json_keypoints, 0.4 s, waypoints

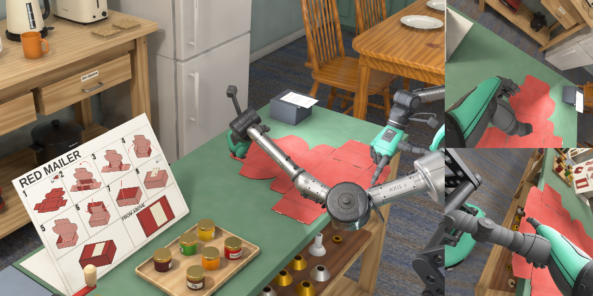R 341 -110 838, -4 -20 -98, 19 96 -21, 72, tips 122 1 32, 27 143 97, 5 33 82, -9 30 78, -19 32 73. L 640 198 988, -5 -92 -40, -73 -23 64, 75, tips 15 -2 124, 21 -91 126, 4 -91 125, -13 -93 122, -28 -94 107. Base. Camera -159 1433 1805, 51 -70 -50, -80 -60 1
{"right": {"points": [346.4, -85.5, 955.4, 332.2, -154.0, 847.5, 350.0, -65.5, 828.4], "thumb": [122.0, 0.9, 31.5], "index": [27.0, 143.3, 97.1], "middle": [5.5, 33.1, 82.5], "ring": [-8.5, 30.4, 77.7], "little": [-18.9, 32.3, 72.5]}, "left": {"points": [646.6, 307.9, 1035.6, 605.4, 187.0, 1018.0, 674.9, 209.1, 957.7], "thumb": [15.0, -1.6, 124.3], "index": [20.8, -91.2, 125.6], "middle": [3.7, -91.2, 125.3], "ring": [-12.6, -92.7, 121.6], "little": [-27.6, -93.9, 107.5]}, "base": [0.0, 0.0, 0.000]}

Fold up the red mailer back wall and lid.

{"right": {"points": [346.0, -84.4, 939.7, 332.0, -152.7, 831.8, 349.6, -64.7, 812.8], "thumb": [122.1, 0.6, 31.7], "index": [27.1, 143.2, 97.1], "middle": [5.5, 33.2, 82.9], "ring": [-8.8, 30.4, 77.7], "little": [-17.5, 32.6, 72.4]}, "left": {"points": [646.1, 303.7, 989.5, 608.6, 181.2, 974.0, 676.4, 204.8, 912.4], "thumb": [15.1, -2.1, 124.7], "index": [21.3, -91.1, 125.6], "middle": [3.7, -91.2, 125.4], "little": [-27.5, -93.8, 107.6]}}
